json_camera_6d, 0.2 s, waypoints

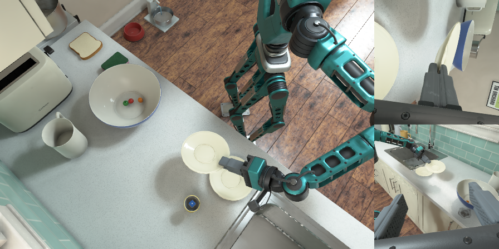R 31 -560 796, 5 99 -12, -96 1 -29, 94. L 112 115 804, -79 -22 57, -30 -67 -68, 2. Camera 905, 0 -39 -92
{"right": {"position": [0.031, -0.560, 0.796], "rotation": [0.290, -0.130, -0.948, -0.956, 0.008, -0.293], "gripper": 0.094}, "left": {"position": [0.112, 0.115, 0.804], "rotation": [-0.530, 0.708, -0.466, -0.299, -0.670, -0.679], "gripper": 0.002}}

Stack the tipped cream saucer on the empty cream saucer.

{"right": {"position": [0.031, -0.560, 0.796], "rotation": [0.290, -0.130, -0.948, -0.956, 0.007, -0.294], "gripper": 0.094}, "left": {"position": [0.154, 0.146, 0.811], "rotation": [-0.511, 0.752, -0.417, -0.325, -0.618, -0.716], "gripper": 0.000}}
